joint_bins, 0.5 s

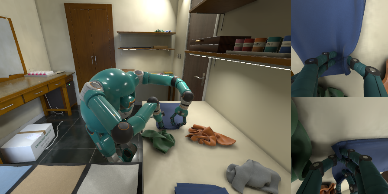R joints 88 40 -66 121 -116 74 153, 393 62 821, 12 42 -90, -59 76 27, 0, tips 0 -4 145, 12 8 145, -12 5 147. L joints 97 54 -71 94 97 -93 -116, 475 139 822, -24 0 -97, 97 3 -24, 23, tips 0 24 145, 12 -15 147, -12 -18 147. Torso joints 402. Base. Camera 691 -694 1347, -46 81 -36, 86 50 1

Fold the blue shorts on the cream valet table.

128 128 128 128 128 128 128 0 128 128 128 128 128 128 128 128 128 127 130 129 131 131 127 130 11 128 123 128 128 134 128 128 134 128 128 128 128 128
